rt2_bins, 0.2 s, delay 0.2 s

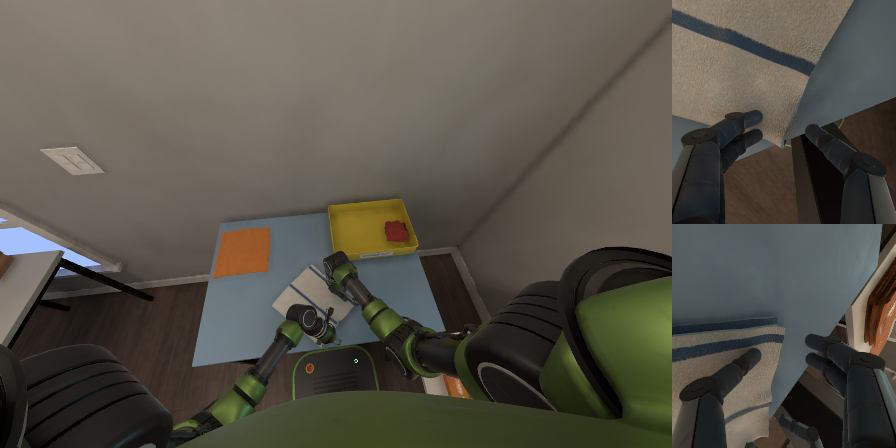R 349 -106 828, -47 -43 -77, -41 -66 62, 48, tips 0 -34 145, 12 31 147, -12 31 147. L 229 15 817, 1 0 -100, -53 -85 -1, 46, tips 0 32 145, 12 -31 146, -12 -31 146. Base. Head -8 56. Camera 102 -10 1779, 55 -8 -83, -14 -99 0

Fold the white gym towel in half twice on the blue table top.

0 129 129 131 128 128 128 161 128 128 128 128 128 128 128 128 128 128 129 132 128 128 128 162 128 128 128 128 128 128 128 128 128 128 128 128 128 128
